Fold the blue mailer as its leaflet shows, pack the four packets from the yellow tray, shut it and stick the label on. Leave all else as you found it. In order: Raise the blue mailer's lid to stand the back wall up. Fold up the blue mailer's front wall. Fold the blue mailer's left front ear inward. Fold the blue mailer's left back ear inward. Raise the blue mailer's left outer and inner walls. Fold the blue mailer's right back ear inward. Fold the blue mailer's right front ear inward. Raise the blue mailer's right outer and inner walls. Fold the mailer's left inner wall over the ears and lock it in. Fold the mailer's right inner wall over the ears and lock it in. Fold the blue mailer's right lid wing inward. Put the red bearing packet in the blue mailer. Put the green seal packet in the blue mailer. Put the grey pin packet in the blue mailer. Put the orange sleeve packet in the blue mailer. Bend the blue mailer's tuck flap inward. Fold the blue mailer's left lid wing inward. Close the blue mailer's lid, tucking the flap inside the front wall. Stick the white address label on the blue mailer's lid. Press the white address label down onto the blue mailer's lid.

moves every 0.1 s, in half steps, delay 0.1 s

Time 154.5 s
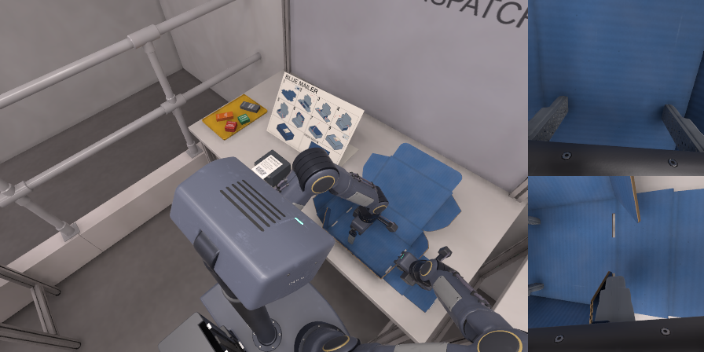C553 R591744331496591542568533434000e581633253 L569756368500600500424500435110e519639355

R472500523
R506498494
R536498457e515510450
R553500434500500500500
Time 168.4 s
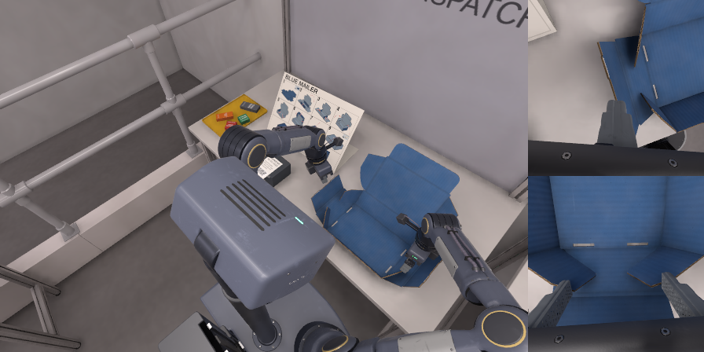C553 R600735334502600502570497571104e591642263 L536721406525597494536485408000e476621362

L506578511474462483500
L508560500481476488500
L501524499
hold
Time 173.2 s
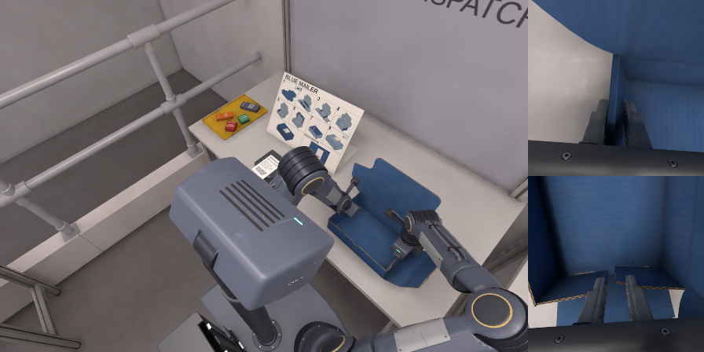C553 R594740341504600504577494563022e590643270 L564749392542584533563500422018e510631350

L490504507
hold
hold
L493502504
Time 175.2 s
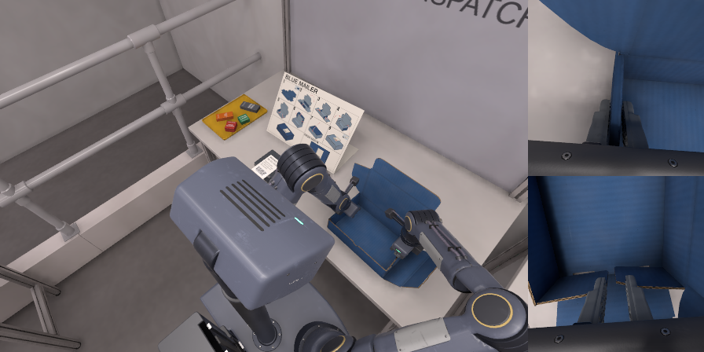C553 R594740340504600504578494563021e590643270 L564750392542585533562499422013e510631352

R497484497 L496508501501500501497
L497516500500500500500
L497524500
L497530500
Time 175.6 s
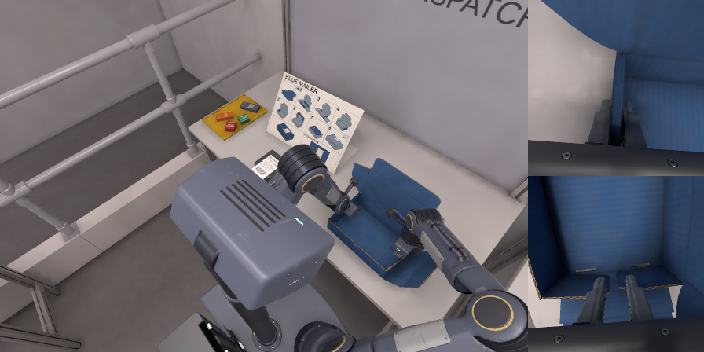C553 R594738340504600503578495563023e590642269 L564751393542584533562500422011e510631352

L499530499499500501497
L499534499
L500536497
hold
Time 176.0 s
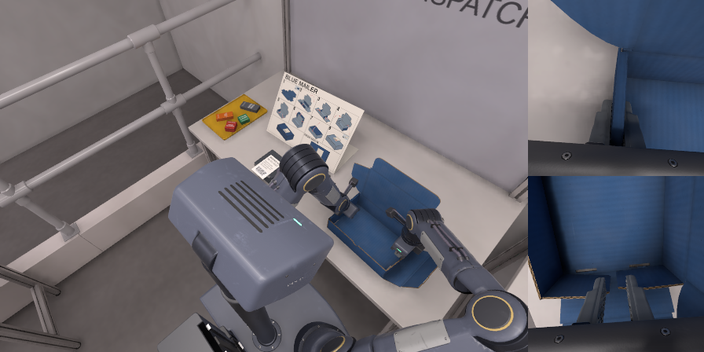C553 R594738340503600503578495563023e590642270 L563752393542584534563500422009e512632353

hold
hold
hold
L501528499501502499500
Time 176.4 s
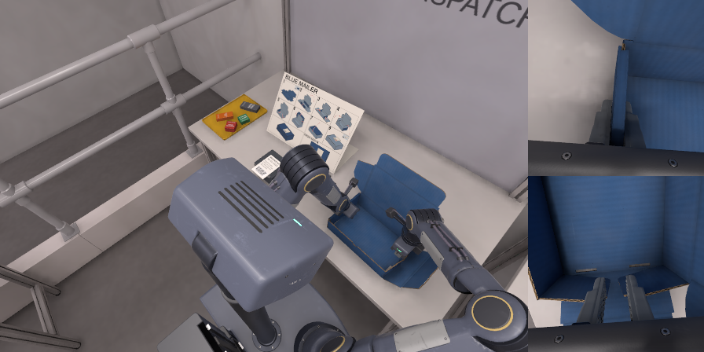C553 R594738340503600503578495563023e590642270 L563753393541585533563500422009e512633353

hold
R501498501 L501528499
hold
R501500501
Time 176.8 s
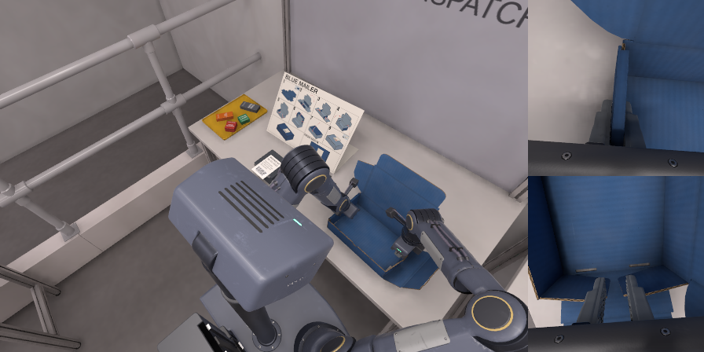C553 R594738340503600503578495563023e590642270 L563753393541585533563500422009e512633353

hold
hold
L500528500501502499505
L499528501501502499503
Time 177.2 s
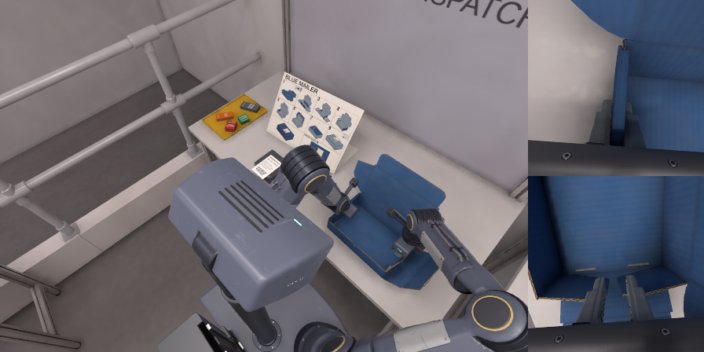C553 R594738340504600503578495563023e590642270 L563753393541585533563500422009e512633353

hold
hold
hold
hold
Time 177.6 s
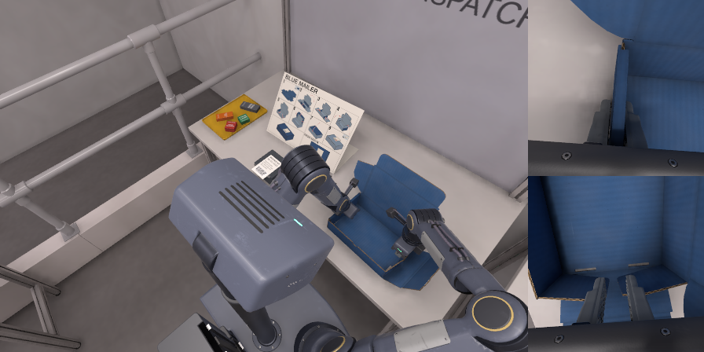C553 R594738340503600503578495563023e590642270 L563753392540586532563500422012e512633353

hold
hold
L501522504
R499498501500500500497 L501522504506500494497
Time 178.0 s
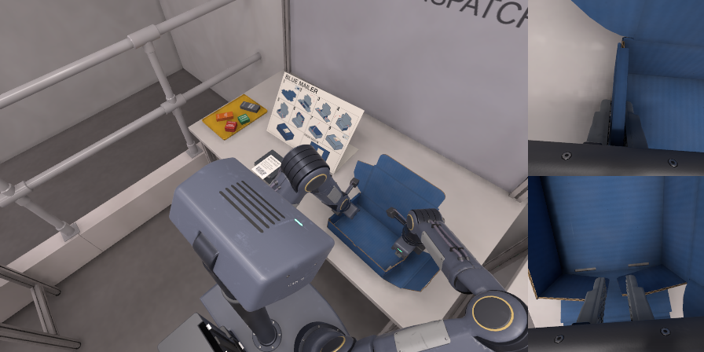C553 R594738340503600503578495563023e590642270 L563754392539587531562500422012e512633353

R497488497503510500497 L501520504
R497472492508524500500 L501514504
R498462484513536498497 L503510503507500493497
R498462482517544500497 L503504503
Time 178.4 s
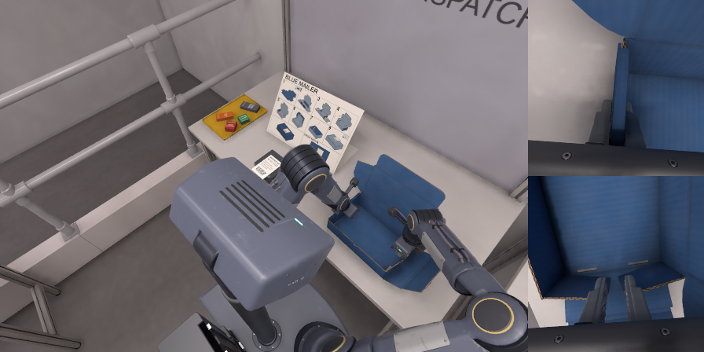C553 R594737340504600505581494559020e588640267 L563754392539587531563500422010e512633353

R500466483518550501497
R503470489518552504497
R508474494518552507497
R510478498519550510497 L503502503
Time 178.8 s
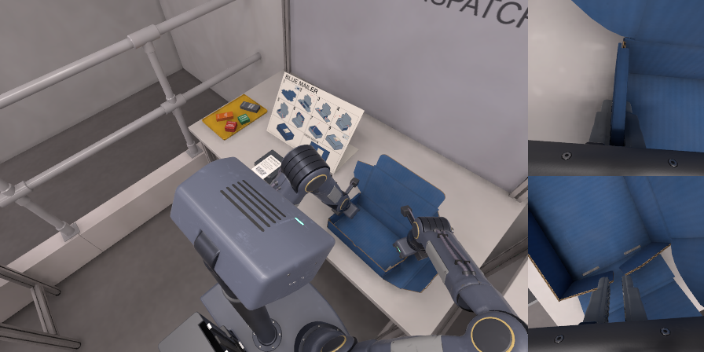C553 R594729336507598516596489525014e581633259 L563754392539587531563500422009e512633352

R514482503520548511497e490492476
R516482507520548511497e493494479
R516484510520550514500
R517482511520550514497 L503504503
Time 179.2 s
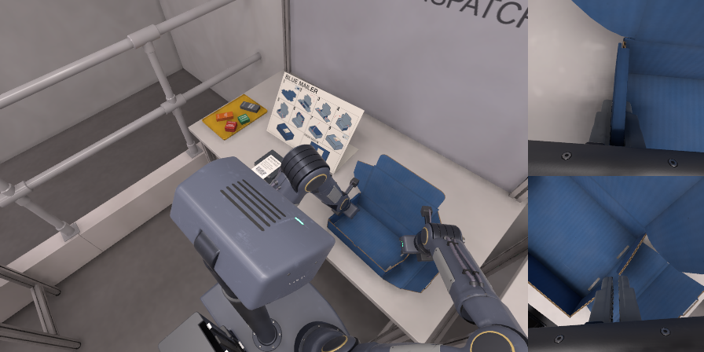C553 R597725337508596527599496488006e578631254 L563753392539587531563500422009e512633353

R519482510520548514500
R517482511521548512500
R517484511521550512500
R517484511521550512500
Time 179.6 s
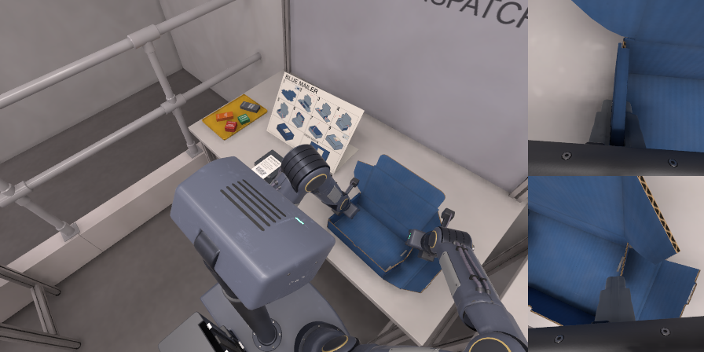C553 R601721339510592538589509455000e575629251 L563753392539587531562500422009e512633353

R526486511517540511500
R538492509511528508500
R551500508506516506500
R560504508
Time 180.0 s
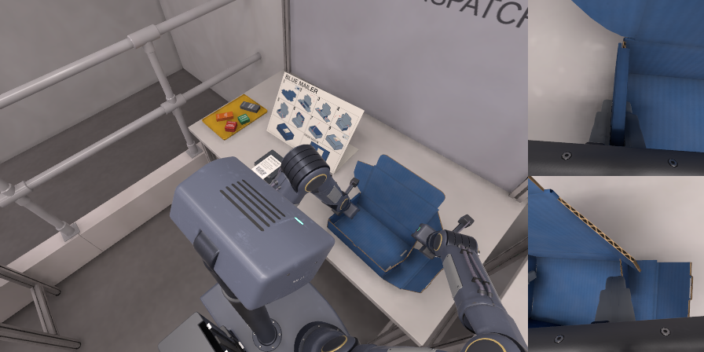C553 R607719341515588545571522433000e574628251 L563753392539587531562500422009e512633353

R561506512
R555510518500500497500
R548512528
R542512535
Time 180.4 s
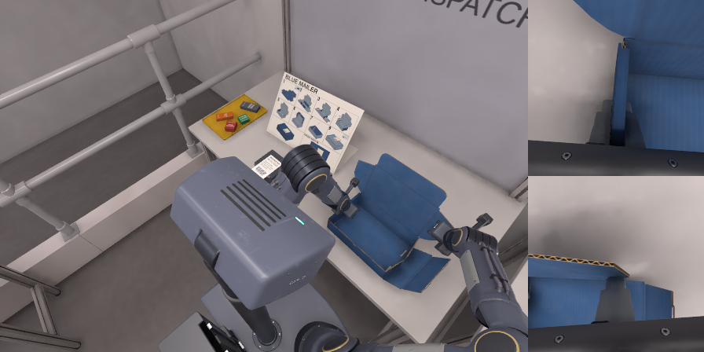C553 R619720344515588546569524431000e581633254 L563753392539587531562500422009e512633353

R527508529
R512504514
R487496490
R463488472
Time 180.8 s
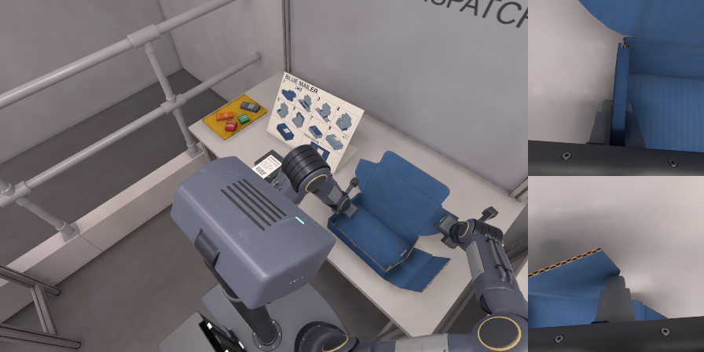C553 R625722349516588546569523431000e585636259 L563754392538587531563500422009e512633352

R446486461
R443484458
R467492442499500504500
R495500422497498509500
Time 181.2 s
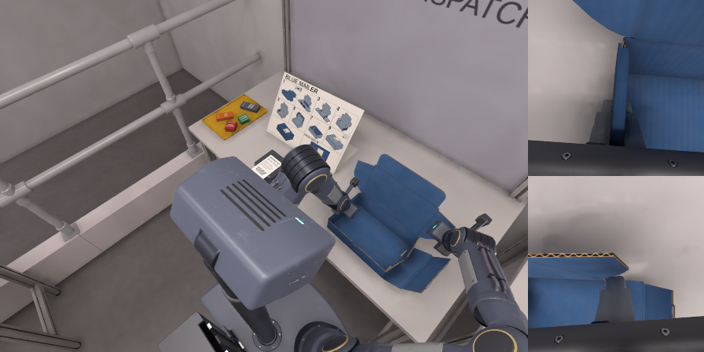C553 R617720342516587546569523431000e578631253 L563753392539587531563500422009e512633352

R514506405496498513500
R521508404496498513500
R518518409496498516500e499510455
R510530423495498517500e512516467
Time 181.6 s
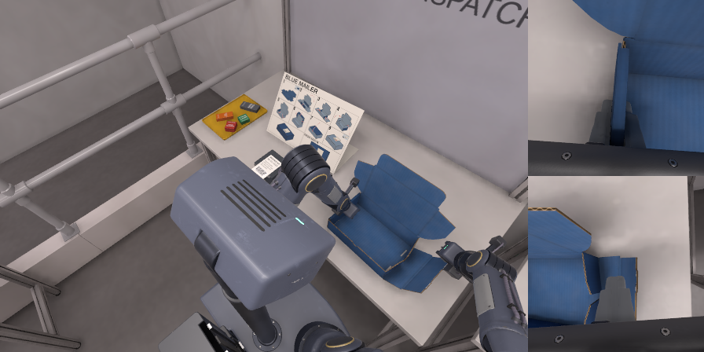C553 R618720324510589544568527431000e574629242 L563753392539587531562500422009e512633353

R496554452493498518500
R481578479492498520500
R479566496493498516500
R487532499
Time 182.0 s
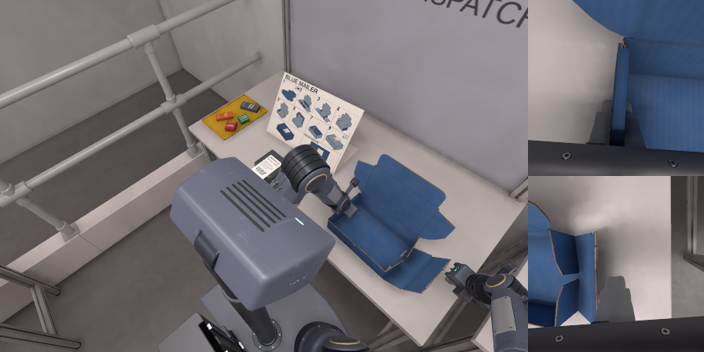C553 R619729313499591541565532431000e579634238 L563753392539587531562500422009e512633353

hold
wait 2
R499498501
hold
R496498501
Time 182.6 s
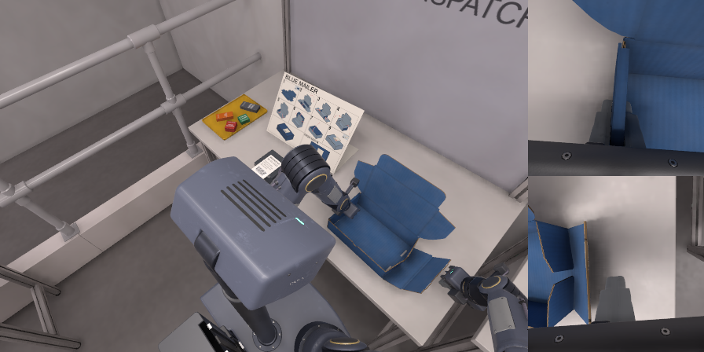C553 R617735313494592539564534431000e582636239 L563753392539587531562500422009e512633353

hold
hold
hold
R483496517
R471494536501500496500
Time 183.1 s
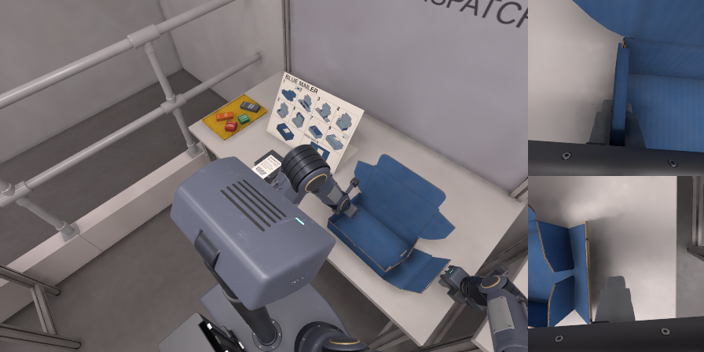C553 R616735313494592539564534431000e582636239 L563753392539587531562500422009e512633353

R465482550505500489500
R471468550508502480524
R475460554509504470500
R478462557509506465540
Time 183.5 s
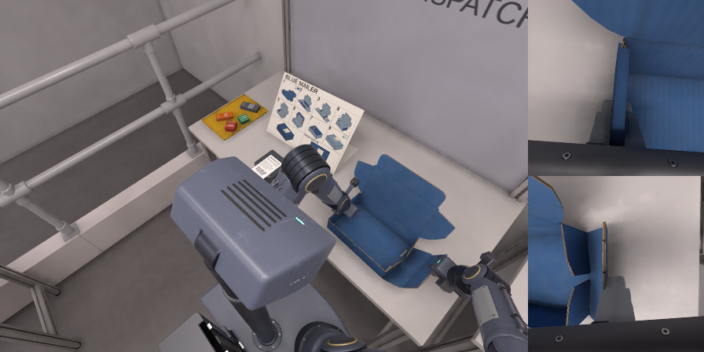C553 R612733321498591541565532432000e579633243 L563753392539587531562500422009e512633353

R480472555507508465540e460470539
R481482548504508467535e467476546
R484486540501508473500e472482546
R490490524
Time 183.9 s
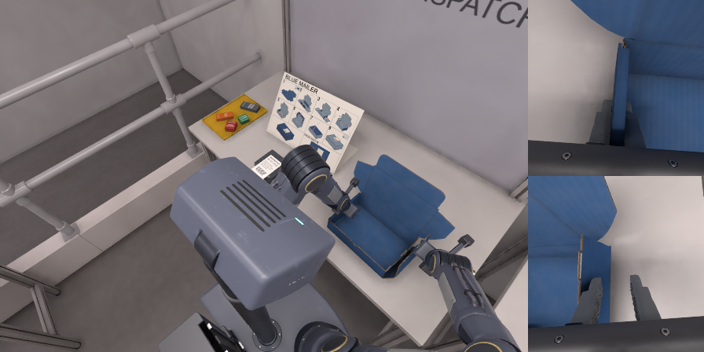C553 R607726333525586545569517429039e570626250 L563753392539587531563500422009e512633352

R496496510501502496500
hold
hold
R483506517494504494500
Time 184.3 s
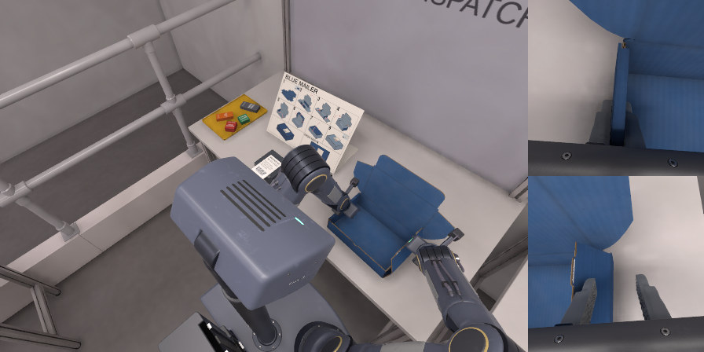C553 R606725336531584545568514428045e568625254 L563753392539587531563500422009e512633352

R469512534489508492500
R465516539484510488500
R472522529484512488500
R479528519
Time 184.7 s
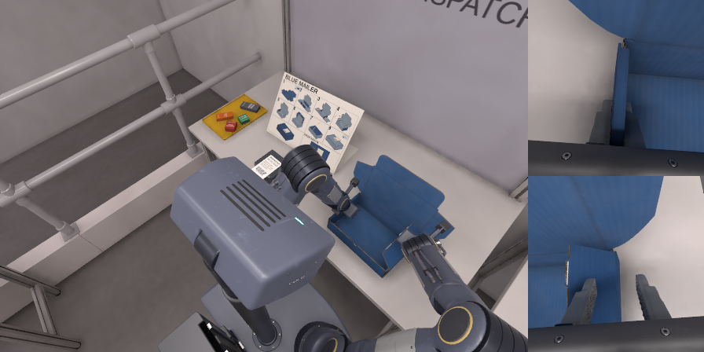C553 R602727341537585538565506425045e567624263 L563753392539587531563500422009e512633352

R486534514
R492536511500500500500
R496538510500500500497
R503538511
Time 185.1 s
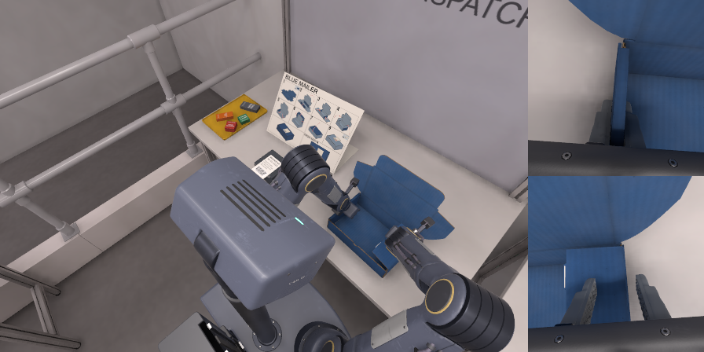C553 R599734345541585533563500422045e567626273 L563753392539587531563500422009e512633353

R509538511500500500497
R509538506
R506540500
R503540497
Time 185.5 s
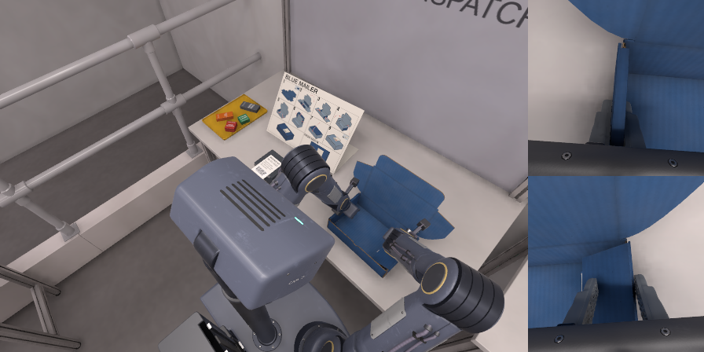C553 R600741347541585534563500422042e569629281 L563753392539587531563500422009e512633352

R500538497500500500497
R501530496500500500497
R503518494500500500497
R504506493
